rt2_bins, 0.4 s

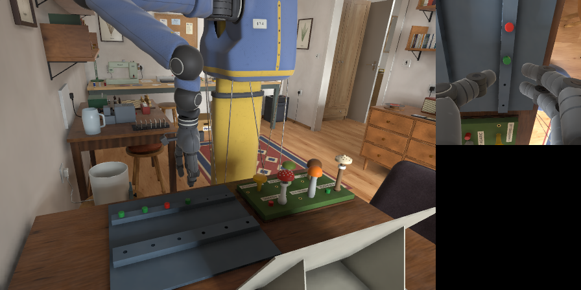R 571 -520 887, -11 2 -99, -99 -2 11, 36, tips 0 -30 176, 15 29 178, -15 29 178. Base. Camera 1310 -722 1293, -86 35 -36, 37 93 3

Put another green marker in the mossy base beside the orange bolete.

0 128 127 86 128 128 128 194 128 128 128 128 128 128 128 128 128 128 128 128
